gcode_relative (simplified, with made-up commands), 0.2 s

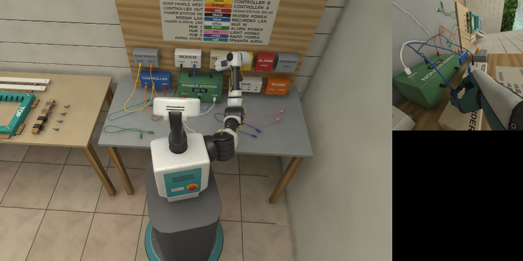R 661 -361 1105, 65 -14 -74, 12 99 -9, 2, tips 20 36 124, 15 62 125, 6 45 64, -10 43 57, -22 42 52. Base. Camera -548 53 2168, 59 -13 -80, -20 -98 1

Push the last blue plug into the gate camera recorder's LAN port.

G91 G1 X3.1 Y0.2 Z-0.5 A-0.3 B0.6 C0.0 S0.0
M100 (thumb) 0.3 1.1 0.0
M100 (index) 0.1 -0.1 0.6
